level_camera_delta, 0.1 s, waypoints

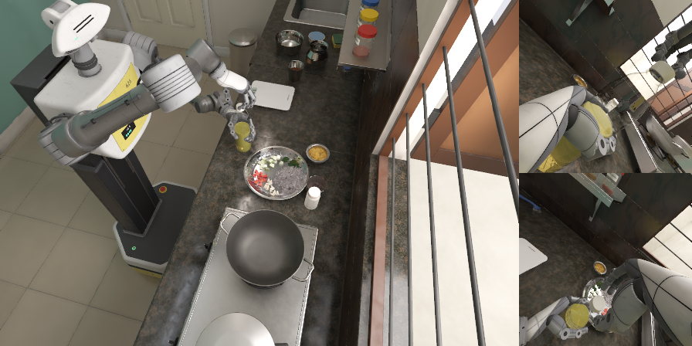R -68 821 868, 0 100 0, 99 0 -16, 48, tips 13 18 134, 25 82 135, 7 83 135, -11 57 130. L -65 979 837, 2 9 -100, -100 -2 -2, 38, tips 15 -28 132, 24 -97 138, 7 -68 136, -11 -80 131. Camera 1094, 1 83 56, 100 -1 0

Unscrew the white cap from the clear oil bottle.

R502510501500525501499t500500501m500500500r500500500 L501503501502501498485t501475493i501508501m499508497r500502500
